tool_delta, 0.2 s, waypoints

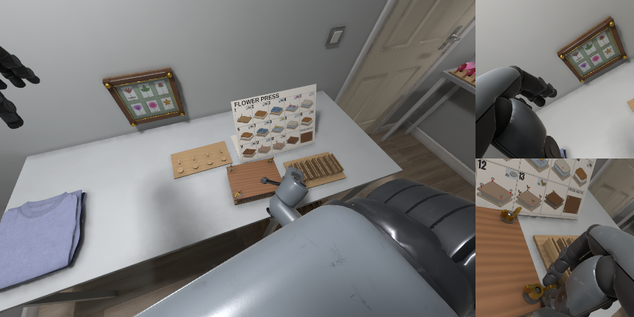R 198 670 342, 0 100 9, 51 -8 86, 0, tips 16 38 123, 24 56 124, 6 45 63, -14 43 56. L -353 179 246, 0 100 0, 47 0 -88, 96, tips 17 13 122, 29 -106 123, 6 -107 125, -18 -107 121. Base. Head -28 55. Camera 757, 0 82 57, 100 0 0

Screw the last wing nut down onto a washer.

R500500500500500500507t501489500i501509500m500499503r500499503 L500500500 B500500500 E499500
